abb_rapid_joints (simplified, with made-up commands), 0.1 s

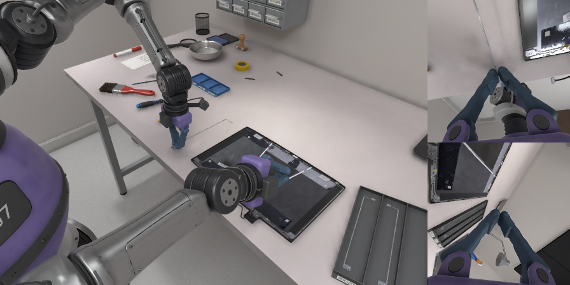R joints 74 -18 -96 50 -127 18 -76, 563 311 158, 43 78 -45, 0 50 86, 0. L joints 41 99 -79 127 72 -58 94, 247 456 38, -4 0 -100, 87 -50 -4, 1. Torso joints 317. Camera 584 -139 613, -27 71 -65, 94 34 -1
T_ROB_R: MoveAbsJ [73.7,-18.0,-95.9,49.7,-127.1,18.3,-75.7], v10, fine, tool0;
T_ROB_R: g_MoveTo 0.0;
T_ROB_L: MoveAbsJ [40.9,99.3,-79.3,127.3,72.1,-58.1,94.3], v10, fine, tool0;
T_ROB_L: g_MoveTo 0.8;
Set_torso [316.5];

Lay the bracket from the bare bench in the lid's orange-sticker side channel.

T_ROB_L: MoveAbsJ [42.8,93.3,-75.3,121.2,75.4,-64.0,92.8], v300, fine, tool0;
T_ROB_L: g_MoveTo 0.0;
